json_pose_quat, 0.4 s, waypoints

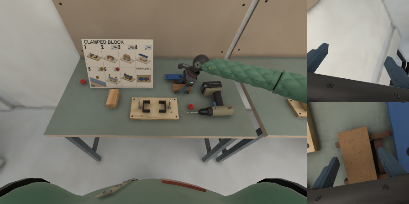R 755 -178 812, 0 37 -93, 100 -1 0, 76. L 553 744 1417, 62 23 -75, -60 75 -27, 110. Base. Head 0 54. Camera 133 4 1514, 58 0 -82, 0 -100 0
{"right": {"position": [0.755, -0.178, 0.812], "rotation": [0.133, -0.699, -0.690, -0.134], "gripper": 0.076}, "left": {"position": [0.553, 0.744, 1.417], "rotation": [0.356, -0.352, 0.865, -0.009], "gripper": 0.110}, "base": [0.000, 0.000, 0.000], "head": [0.001, 0.948]}

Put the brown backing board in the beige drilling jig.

{"right": {"position": [0.755, -0.177, 0.811], "rotation": [0.132, -0.699, -0.690, -0.135], "gripper": 0.050}, "head": [0.002, 0.947]}
